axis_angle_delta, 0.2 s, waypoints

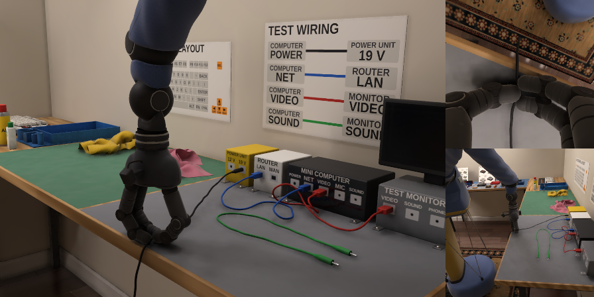R 495 -433 2, 0 0 -100, 5 100 0, 0, tips 0 -10 159, 15 7 160, -15 5 160. Base. Camera -179 -905 345, 88 43 -20, 44 -90 1

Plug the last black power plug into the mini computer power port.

position: 0.0 0.0 0.0; thumb: 0.0 0.9 -0.5; index: 0.0 -0.7 -0.4; middle: 0.0 -0.7 -0.4
base: 0.0 0.0 0.0
